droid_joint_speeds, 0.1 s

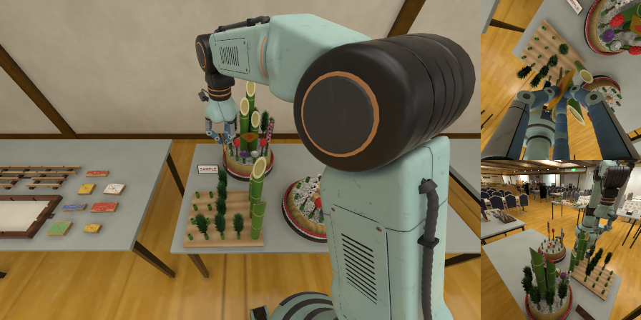R joints -20 21 78 -2 77 107, 497 180 434, -1 0 -100, 7 -100 0, 1, tips 0 -10 146, 7 5 145, -6 5 146. Torso joints 305. Base. Camera 49 198 817, 67 -11 -73, -16 -99 0

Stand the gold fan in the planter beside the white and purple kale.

[0.40, -0.11, 0.08, -0.04, 0.05, -1.02, 1.00, 0.000, 0.000, 0.000, 0.000, 0.000, 0.000, 0.000, 0.000, 0.000, 0.000, 0.000, 0.000, 0.00]
